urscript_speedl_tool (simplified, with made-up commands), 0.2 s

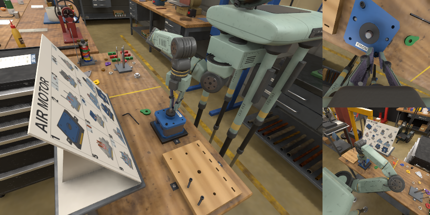R 88 443 557, 0 100 0, -84 0 54, 14. Base. Camera 524, 4 64 77, 100 -7 0

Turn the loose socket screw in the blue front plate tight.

speedl(in_tool([-0.004, 0.003, 0.000, 0.00, 0.00, -0.66]), a=5)
rq_move(226)
set_base([0.000, 0.000, 0.00])
